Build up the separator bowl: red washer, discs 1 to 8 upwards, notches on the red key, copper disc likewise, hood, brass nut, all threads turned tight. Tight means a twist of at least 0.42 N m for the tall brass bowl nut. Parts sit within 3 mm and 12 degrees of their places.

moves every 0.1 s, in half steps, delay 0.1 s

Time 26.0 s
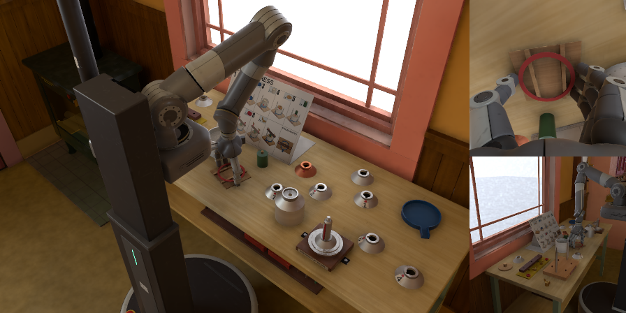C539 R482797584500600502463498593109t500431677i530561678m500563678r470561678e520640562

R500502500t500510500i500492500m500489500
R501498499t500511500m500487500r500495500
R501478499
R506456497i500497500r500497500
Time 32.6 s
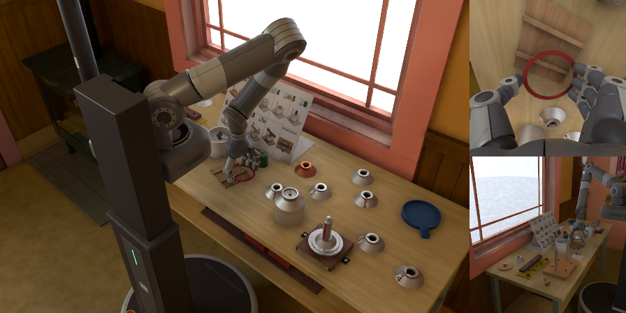C539 R492792577500600500562500578097t500439676i530556678m500559678r470556678e528639540

Rt500500499r500501500
Rt500500499i500501500
hold
Rm500499500
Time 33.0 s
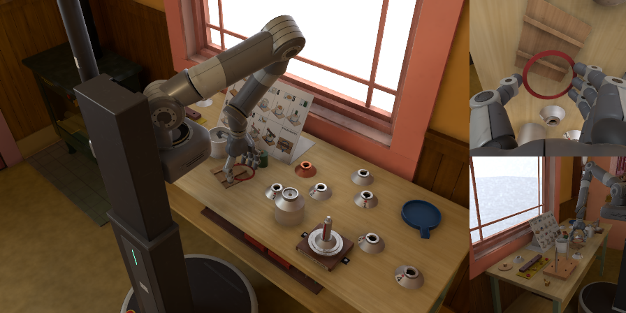C539 R492790577500600500563500578097t500438676i530556678m500559678r470557678e528638540

Rt500502500i500499500m500498500
R497502503500492500500
R493502504500478500500
R488502508500464500500t500501500
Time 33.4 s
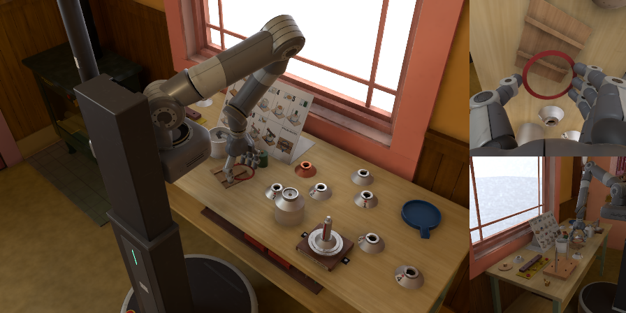C539 R492790577500600500561500580097t500438676i530556678m500559678r470557678e527638541

R484502509500454500500
R483502511500450500500
R483502511500448500500
R483502511500448500500
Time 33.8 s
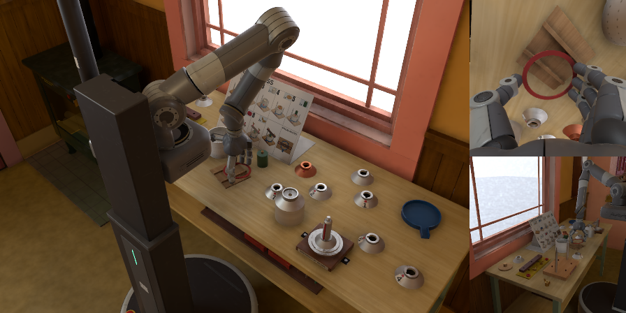C539 R488790579500600500527500596097t500438676i530556678m500559678r470557678e524635548

R483502511500448500500
R483504511503448500500
R483504511506450500500e481486523
R486510508510456502500e494496508
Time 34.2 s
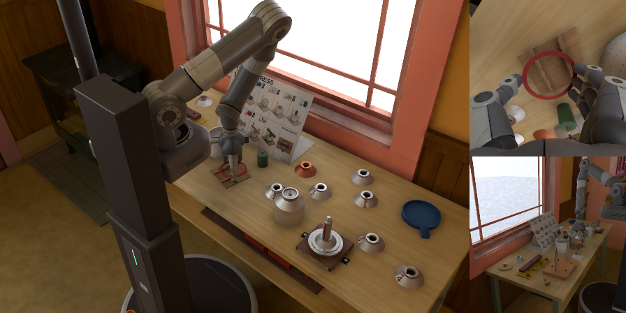C539 R484791582500600502487498599097t500438676i530556678m500559678r470557678e519633557

R490516504511466503500e510510488
R494520500511480503500e524522473
R499522499511492503500
R500518500508498503500
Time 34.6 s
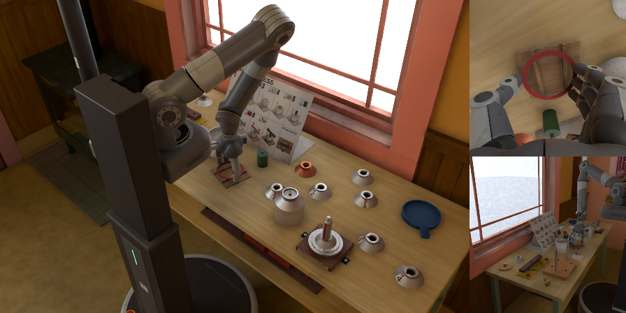C539 R483793583497600508466491594097t500438676i530556678m500559678r470557678e522636556

hold
hold
hold
hold
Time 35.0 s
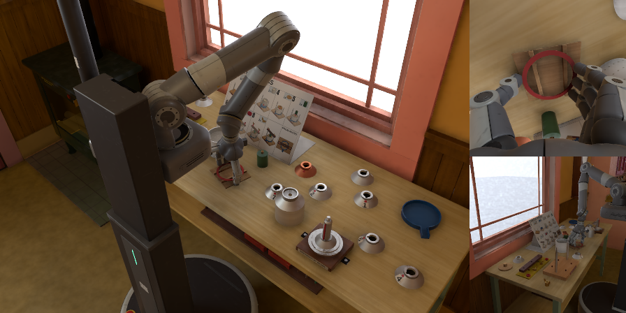C539 R482795583496599512465487593097t500438676i530556678m500559678r470557678e525640552

R500504500m500499500
R500506500t500501500m500501500
Rt500498500i500502500m500502500r500502500
Rt500497500i500503500m500503500r500503500
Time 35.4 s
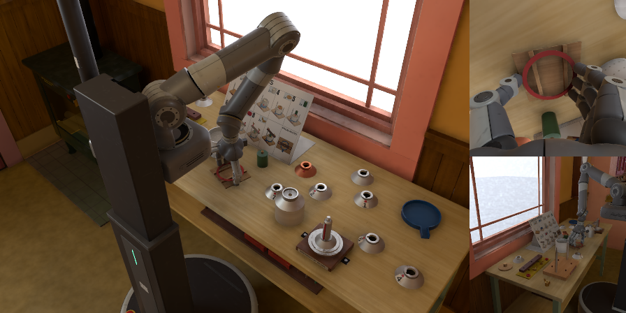C539 R482796583496599512466487593097t500438676i530556678m500559678r470557678e525641552

R497502503497500500500t500495500i500505500m500504500r500505500
R496504504493500498500t500491500i500510500m500508500r500509500
R495504507492500497500t500488500i500514500m500511500r500513500
R495504507492500497500t500491500
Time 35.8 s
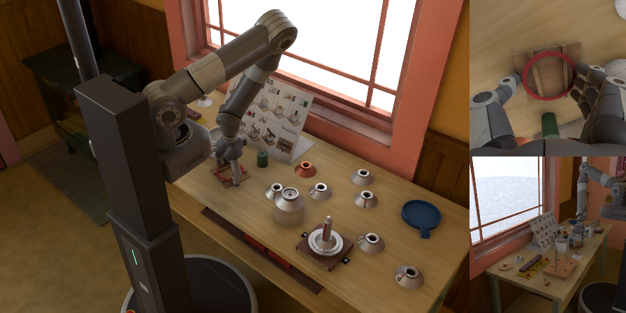C539 R482796583496600508466491593110t500433676i530563678m500566678r470564678e523640555

R496506504492500497500
R496506504492500497500
R497504503494500497500
hold
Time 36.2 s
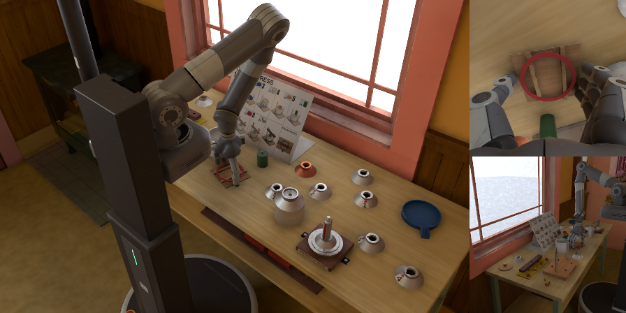C539 R481796584499600503465497594123t500426676i530572678m500572678r470572678e519638564

hold
hold
R500504500t500506500i500496500m500496500r500496500
Rt500513500i500488500m500488500r500488500
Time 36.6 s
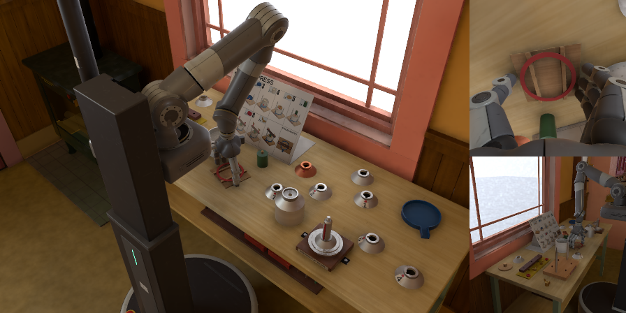C539 R481796584499600502465498594123t500426676i530572678m500572678r470572678e518638565

R501504501i500488500
Ri500488500m500488500r500488500
Rt500496500i500501500m500499500r500501500
Rt500500501i500502500m500497500r500502500
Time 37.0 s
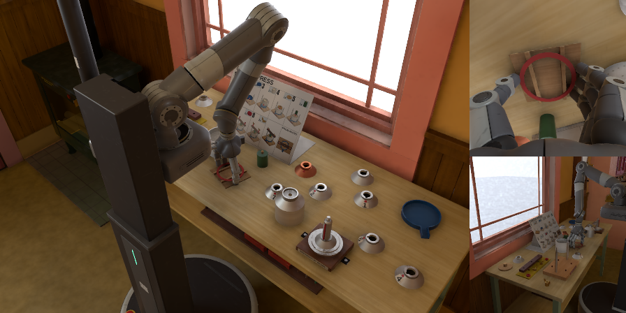C539 R481797585499600502465498594108t500434676i530559678m500565678r470559678e518638566

Rt500505501i500501500m500496500r500501500
Rt500508501r500498500
Rt500512500i500493500m500492500r500493500
Rm500490500
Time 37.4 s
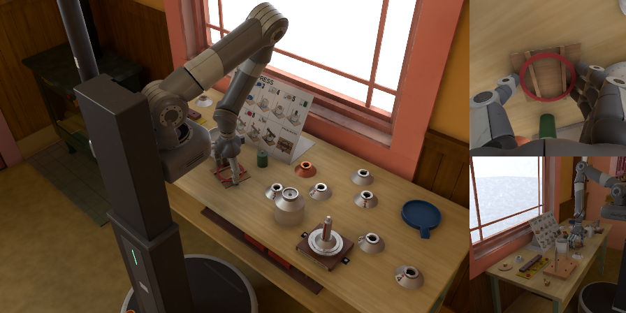C539 R481797584499600502465498594108t500434676i530560678m500565678r470560678e518638566

Rt500511500i500494500m500489501r500494500
Rm500488501
hold
R499498499i500497500r500496500
R501478499
R507454496
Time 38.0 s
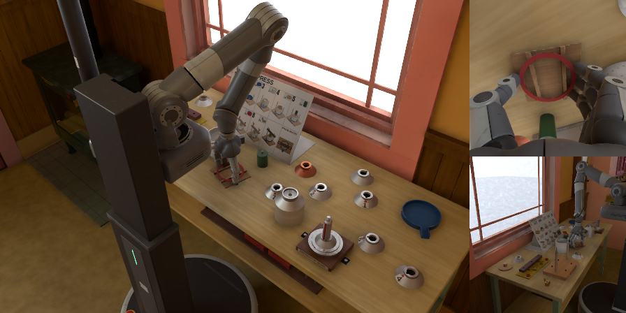C539 R481796584499600502465498594107t500434676i530557678m500564678r470558678e518638565

R530436483
R552430471e435388471
R551448472e438412481
R538474482e458448493
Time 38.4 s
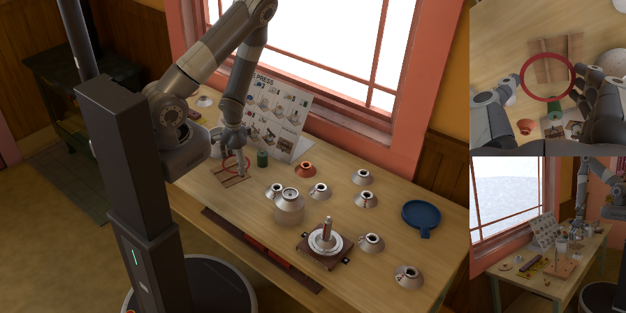C539 R489781580500600503465497594107t500434676i530557678m500564678r470558678e509621560

R530490483e469468502
R532490481e466470507
R529488481e458470514
R528490483497500500500e449474531
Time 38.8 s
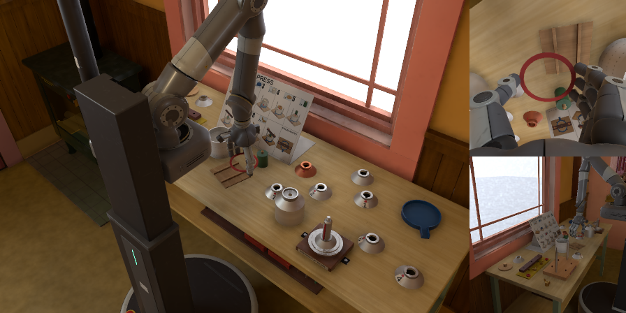C539 R496778577499600503465497594107t500434676i530557678m500564678r470558678e503613559

R530492483e431476553
R546488479e429480555
R554486467500500500500e448486538
R559484464e467490520
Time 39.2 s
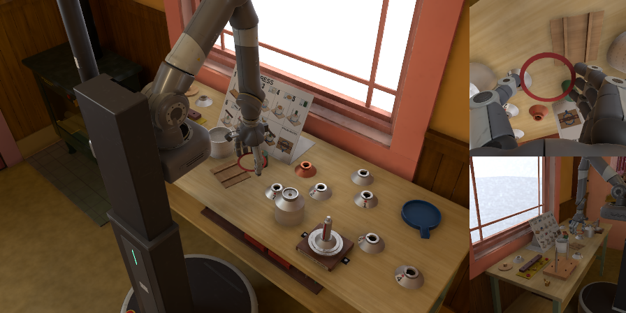C539 R505774572499600502465498594107t500434676i530557678m500564678r470558678e492609567

R567484460
R584480447
R596474430
R598472417
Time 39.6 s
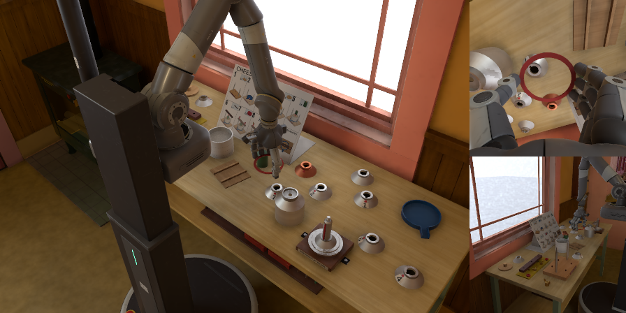C539 R522769562499600503465497594107t500434676i530557678m500564678r470558678e490608568

R593472412
R583470404e527494459
R575470398e529494452
R565470391e527496450
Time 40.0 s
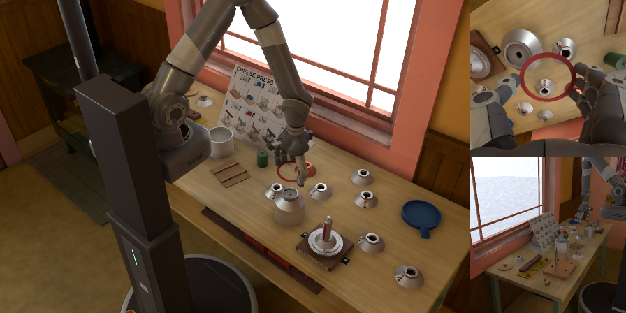C539 R541762542499600502465497594107t500434676i530557678m500564678r470558678e496608561

R555472386e526496449
R548474384e525498447
R544476380e526502446
R543480379e529506443
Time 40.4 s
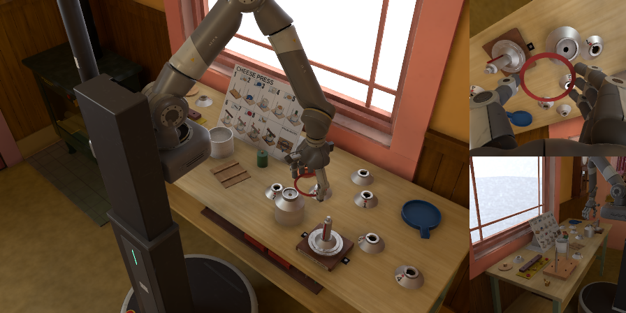C539 R553755517499600502465497594107t500434676i530557678m500564678r470558678e503608549

R540494381
R535518394
R527544420
R516568461499500499500
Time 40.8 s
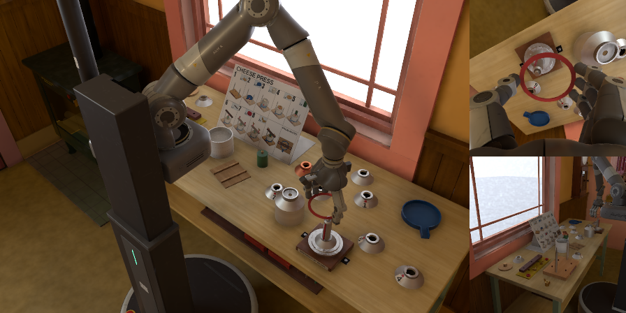C539 R561756492498600503465497594107t500434676i530557678m500564678r470558678e512613537

R505584490
R500586503
R500574503
R499554501e516524485
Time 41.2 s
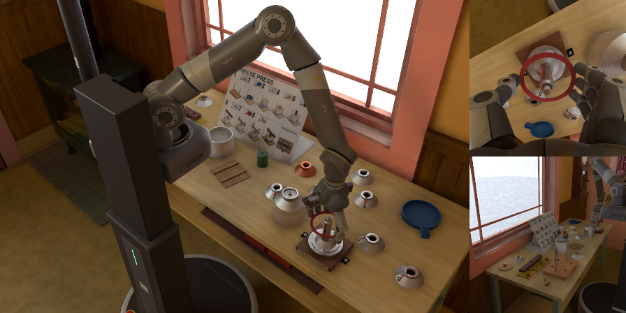C539 R562773489498600502465497594107t500434676i530557678m500564678r470558678e522625532

R499534501
R499516501
hold
hold
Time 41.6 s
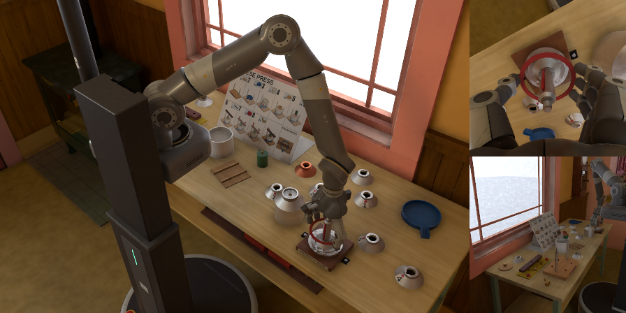C539 R562779489499600502465498594107t500434676i530557678m500564678r470558678e525630529

hold
hold
R500520497
R502538496
R502544496
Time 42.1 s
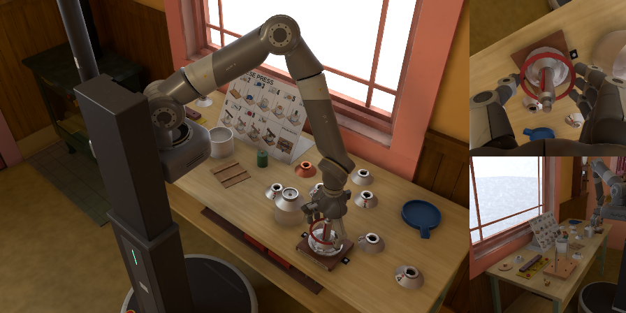C539 R562779489499600502465498594107t500434676i530557678m500564678r470558678e526631529

R501542499
R499534501
R500524500
R500514500
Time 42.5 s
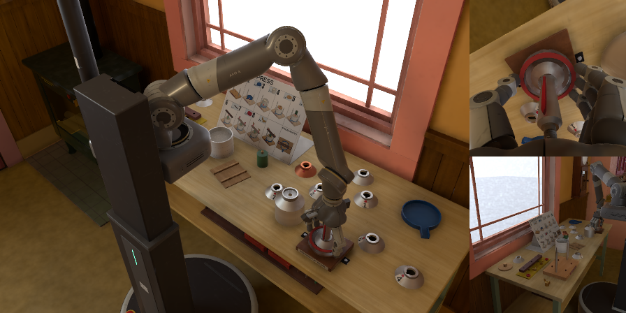C539 R563789489499600502465498594107t500434676i530557678m500564678r470558678e529637527

hold
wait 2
Rt500508500i500498500m500492501r500497500
R500500500t500503500i500499500m500497500r500499500
R500498500t500499500i500501500m500501500r500501500
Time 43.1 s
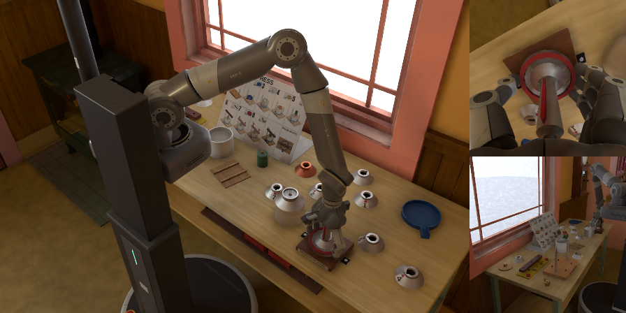C539 R563790489499600502465498594107t500434676i530557678m500564678r470558678e530638527

R500496500t500498500i500502500m500502500r500502500
R500484500t500497500i500504500m500503500r500504500
R500466500t500496500i500505500m500504500r500505500
R497440500t500493500i500511500m500507500r500510500
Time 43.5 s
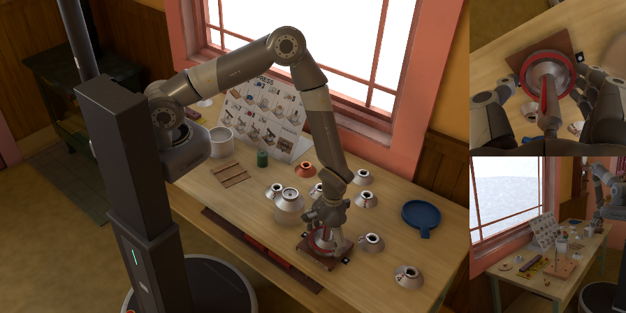C539 R563787489499600502465498594112t500432676i530560678m500567678r470561678e529637527

R499416499t500496500m500504500
R500406500t500498500m500501500e457430518
R501408501e455434517
R500422500
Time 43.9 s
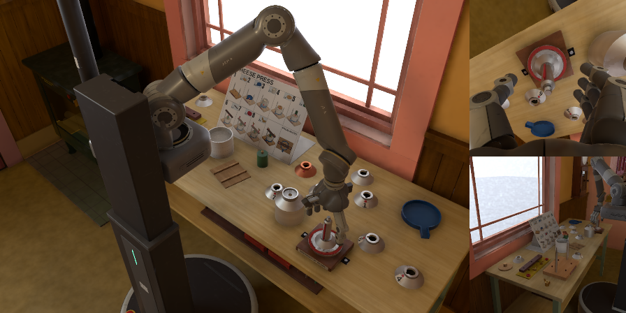C539 R563769489500600502465498594120t500428676i530569678m500571678r470569678e522625531

R500438500m500499500
R499456501
R500472500
R501488499
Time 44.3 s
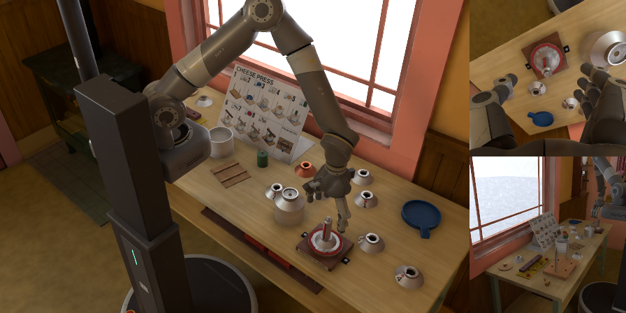C539 R562756489500600502465498594119t500428676i530570678m500570678r470569678e515615534

hold
hold
hold
hold
R512508516500498500500t500509500i500492500m500491500r500492500
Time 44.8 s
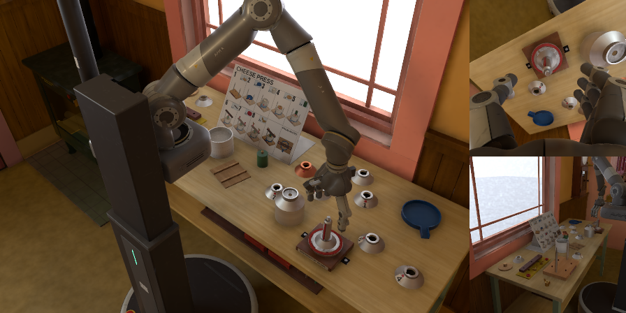C539 R563755489499600502465498594120t500427676i530570678m500570678r470569678e514615534

R528516536500496500500t500512500i500488500m500487500r500488500
R546526558500492500500i500488500m500487500r500488500
R562532573500484500500t500508500i500488500m500487500r500488500
R570538585500478500500t500505500i500488500m500487500r500488500e520540533
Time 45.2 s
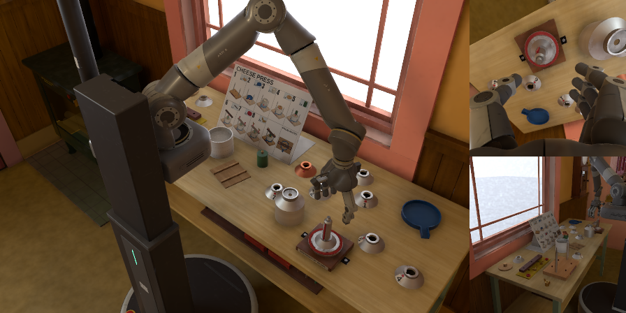C539 R570758498499600502460498592097t500438676i530558678m500558678r470558678e516618538

R574540589500476500500t500505500i500488500m500488500r500488500e520544533
R576538591499476499500t500507500i500488500m500489500r500488500e521548535
R574538592500476497500t500509500i500495500m500495500r500495500e520552533
R574540592501476499500t500510500i500495500m500496500r500495500e520558530
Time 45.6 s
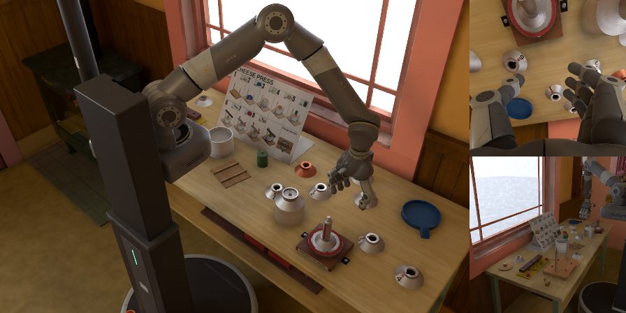C539 R587766518498600501444498583077t500443676i530544678m500544678r470544678e522629546

R574542589501476499500t500511500e522564526
R572546583501476499500t500501500e523570519
R562552576501478499500t500503500i500496500m500496500r500496500e522572512
R546558556501484499500t500501500i500499500m500500501r500499500
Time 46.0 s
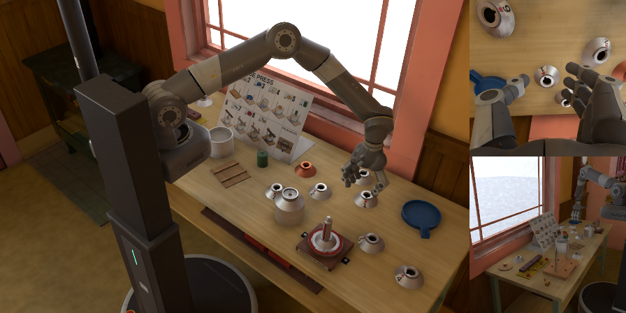C539 R602776537497600501430497571067t500452676i530541678m500542678r470541678e527645551

R530560535503492500500t500505500i500498500m500499500r500498500
R516550515503496500500t500503500i500501500m500501500r500501500
R506536503i500500499m500499500r500500499
R500518500t500502500i500501500m500501500r500501500
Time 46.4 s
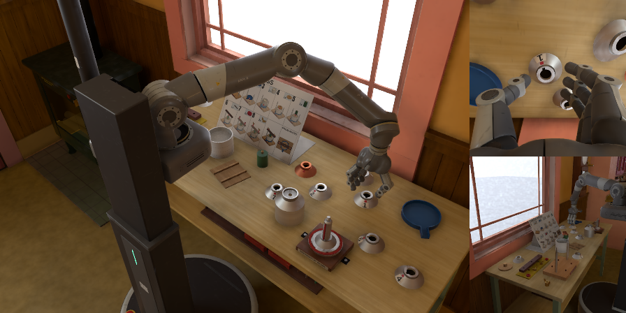C539 R608786544496600502426496567063t500454676i530540678m500541678r470540678e531660552

R500506500r500501500
hold
hold
R503514497t500508500i500491500m500491500r500492500
R503528494t500512500i500488500m500488500r500488500
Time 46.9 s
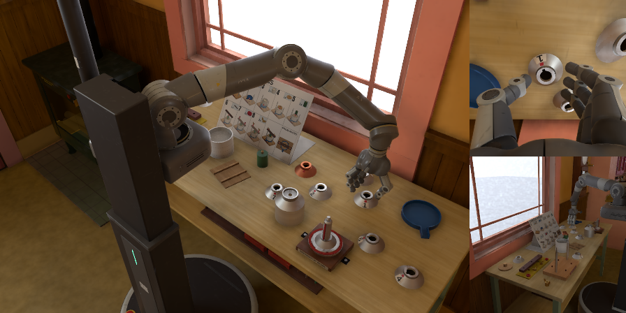C539 R608788544497600502426496567062t500456676i530541678m500541678r470540678e532662551

R503530494t500512500i500488500m500488500r500488500
R503522497t500513500i500490500m500489500r500489500
R500512500t500504499i500498500m500498500r500499500
Rt500505498i500498499m500497499r500499499
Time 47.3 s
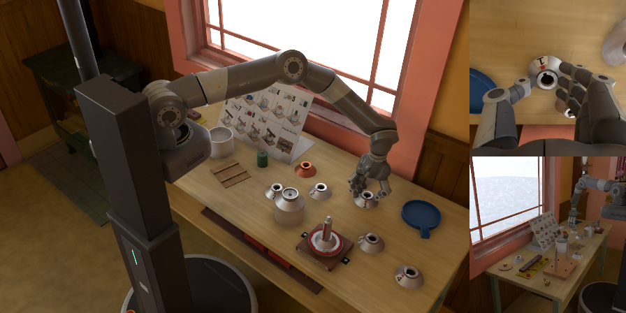C539 R609793543497600502426496567039t500467676i530528678m500529678r470528678e533667550

Rt500503498
R500506500t500505499i500497500m500494499r500497500
Ri500498500m500493499
hold
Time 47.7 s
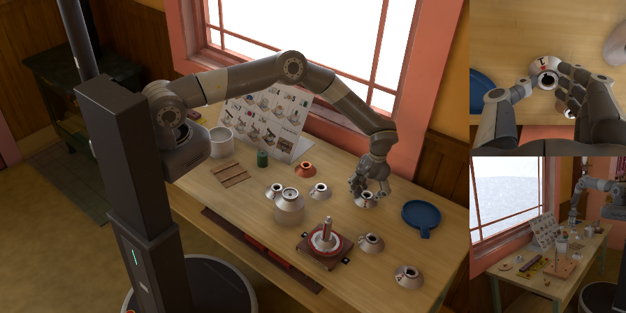C539 R609794543497600502426496567038t500469675i530526677m500530678r470527677e533667551

hold
R499502501
R497498500
R499482499
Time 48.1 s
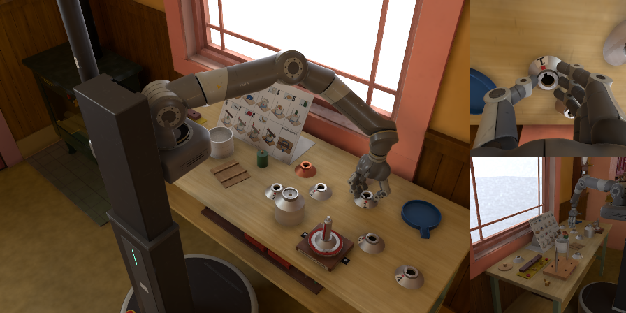C539 R609793543497600502426496567038t500469676i530525678m500530678r470525678e533667551

R499460496t500506499i500499500
R488432484500504500500i500498499m500492498r500499499
R473414468500508500500t500507498r500498499
R455414449500514500500e474392489
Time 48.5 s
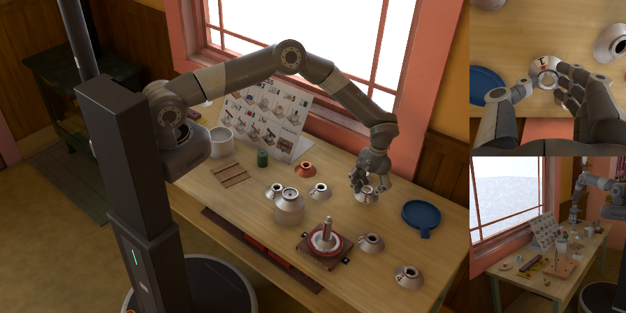C539 R607782540497600502427496568037t500470676i530524677m500530679r470524677e531658551

R440424433501518501500t500509498i500498500m500490498r500498500
R432434421501518501500
R428442417500518503500
R427446415500518503500i500498500m500488497r500498500
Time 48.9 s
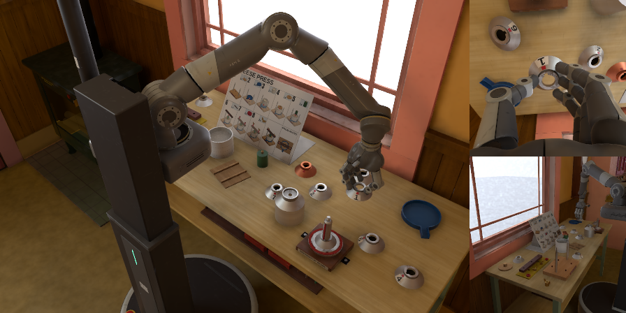C539 R594766525498600504436496577036t500471676i530522677m500531679r470522677e525636548

R428446414499518501500
R428446414499518501500e463432466
R430448415500518503500e462436462
R431452417500518503500e465444465
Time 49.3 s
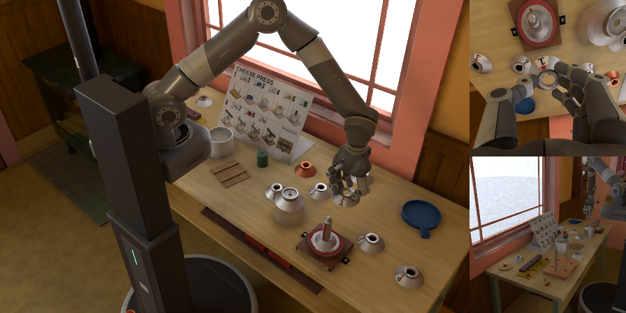C539 R578754507499600504448496585036t500471676i530520677m500531679r470520677e517621542

R434462420500518503500
R445488434499512501500
R457512447499506501500
R476526471t500509498i500499500m500487497
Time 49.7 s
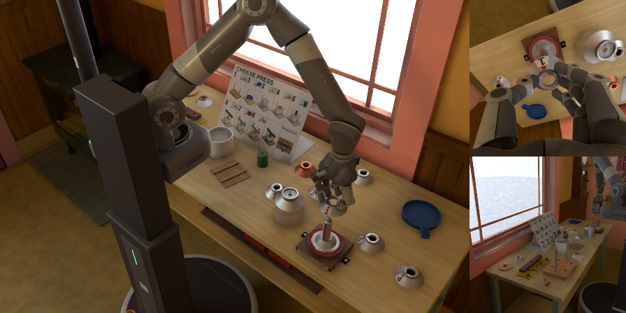C539 R565748491499600504457496590036t500471676i530520677m500531679r470520677e511611535

R492528488
R497518500
R499508501
R500502500500502500500
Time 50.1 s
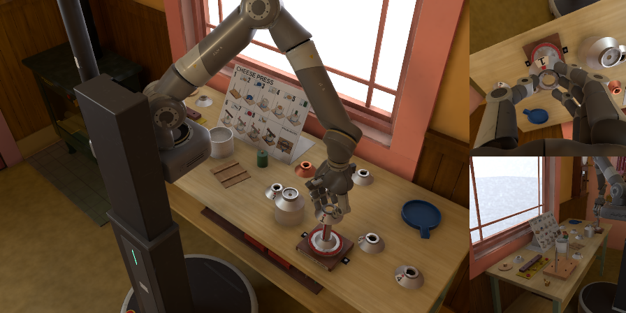C539 R563752488498600504458496591036t500472676i530519677m500531679r470520677e513613532

hold
R500502500
hold
Rt500507498
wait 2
R499502501
hold
